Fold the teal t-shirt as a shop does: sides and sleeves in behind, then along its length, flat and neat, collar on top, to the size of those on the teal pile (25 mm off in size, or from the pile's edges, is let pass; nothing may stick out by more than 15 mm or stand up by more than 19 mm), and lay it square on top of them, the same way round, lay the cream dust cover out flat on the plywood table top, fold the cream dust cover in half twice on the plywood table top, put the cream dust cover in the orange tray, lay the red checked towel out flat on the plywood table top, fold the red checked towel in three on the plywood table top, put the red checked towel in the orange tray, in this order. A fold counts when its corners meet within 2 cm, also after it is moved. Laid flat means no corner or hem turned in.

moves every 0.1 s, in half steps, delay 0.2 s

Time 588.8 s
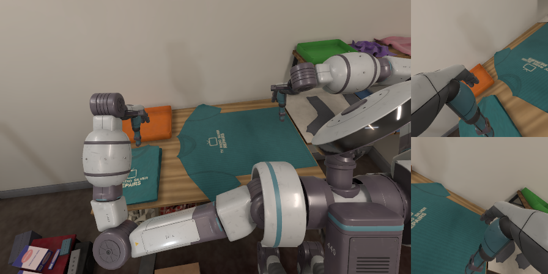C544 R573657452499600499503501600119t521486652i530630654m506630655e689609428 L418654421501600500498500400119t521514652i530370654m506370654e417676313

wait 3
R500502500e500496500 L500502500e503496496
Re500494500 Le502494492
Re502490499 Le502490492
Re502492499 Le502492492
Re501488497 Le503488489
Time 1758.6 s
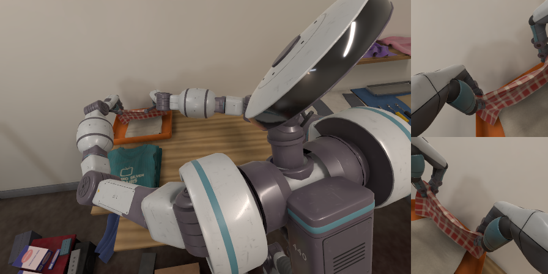C544 R414690509485592537465460585000t522545654i530563655m506561654e546649442 L359690503497592540507540409000t522455654i530437655m505443653e394658350

R505532468494500497500 L504532466493502499500
R503534469494500497500e505512497 L504532470493500499500
R504534470494500497500 L504536470493500499500
R502534471494500497500 L502534471495500498500
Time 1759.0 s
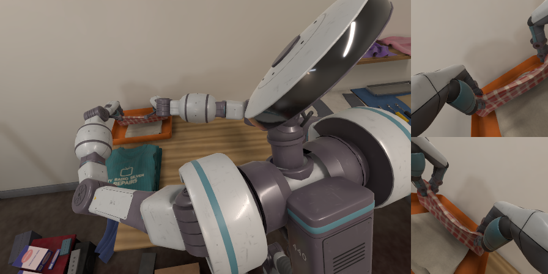C544 R414696502486593534464464586000t522545654i530563655m506561654e547653440 L359696496498593536507536407000t522455654i530437655m505443653e393661344

R502534471494500497500 L502534471495500498500
R502534471495500498500 L503536473495500498500
R502534476495500498500 L502532476496500500500
R503530480495500498500 L502530478496500500500
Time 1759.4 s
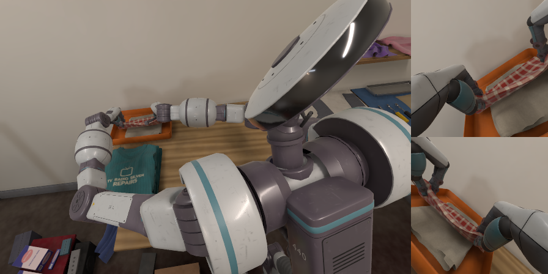C544 R415704496488595530464468588000t522545654i530563655m506561654e547656439 L360703490498595532507533406000t522455654i530437655m505443653e392663339

R501524486 L500524484496500500500
R501516490497500499500 L501516490
R502508495e501496502 L502508495
hold
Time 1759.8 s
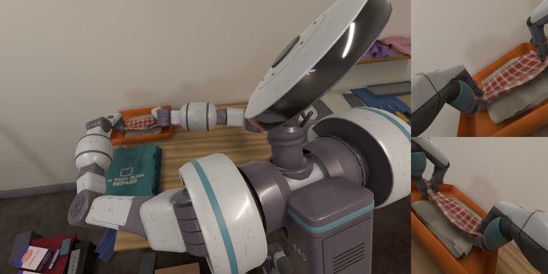C544 R415709493489596527464470588000t522545654i530563655m506561654e547659437 L360708487498595530507530405000t522455654i530437655m505443653e392664337

L500500500
hold
hold
hold
Ri498473487m501489494 Lt505459481i498527487m502508495
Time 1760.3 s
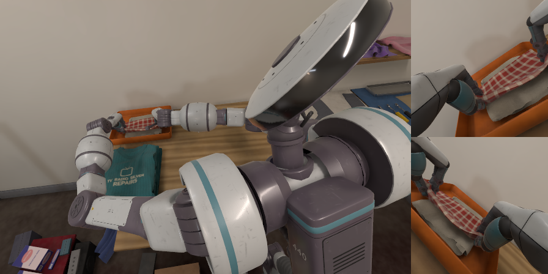C544 R415709492489596527464471588000t522545654i530563655m506561654e547659438 L360709487498595530507530405000t522455654i530437655m505443653e392664336

Rt502527488i499485493m500499497 Lt503473488i498515493m501498498
Rt500499498i500510500m500515500 Lt500500497i500490500m500480502
Rt499479500i500527500m499529502 Lt500520500i500475501m501467503
Rt499474500i500527500m500525501 Lt501525500i501471499m501473501
Ri500523499m500519500 Lt500523501i501477499m502482500
Rt500492500i500509499m500507500 Lt500509500i500491499m501492500
